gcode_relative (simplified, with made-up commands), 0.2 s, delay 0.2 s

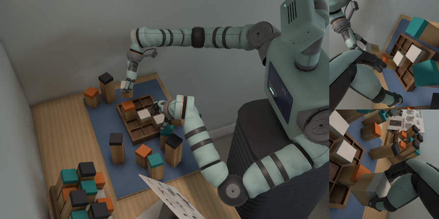R 609 -265 182, 38 -9 -92, 23 97 -1, 39, tips 13 12 105, 19 63 105, 4 64 105. L 513 -67 188, 33 -1 -94, -19 98 -8, 60, tips 12 -3 105, 18 -76 106, 3 -76 105. Base. Camera 641 716 1144, -12 -65 -75, -98 18 1

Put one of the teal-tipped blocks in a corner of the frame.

T1 G91 G1 X-29.5 Y4.3 Z-9.2 A0.0 B0.0 C8.0 S24.2
T2 G91 G1 X9.4 Y40.3 Z-11.0 A-0.9 B0.2 C-0.5 S60.3
